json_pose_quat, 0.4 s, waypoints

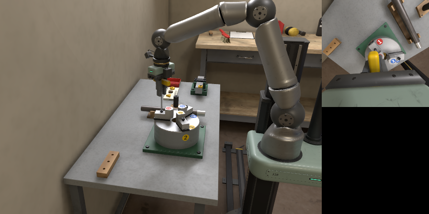R -27 -489 225, 0 0 -100, -83 55 0, 17. Base. Camera 1021 -273 677, -88 -18 -44, -20 98 0
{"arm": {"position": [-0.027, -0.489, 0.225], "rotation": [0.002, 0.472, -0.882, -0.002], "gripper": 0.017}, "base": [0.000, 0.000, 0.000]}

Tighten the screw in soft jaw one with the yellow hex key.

{"arm": {"position": [-0.027, -0.489, 0.215], "rotation": [0.001, 0.291, -0.957, -0.002], "gripper": 0.000}}
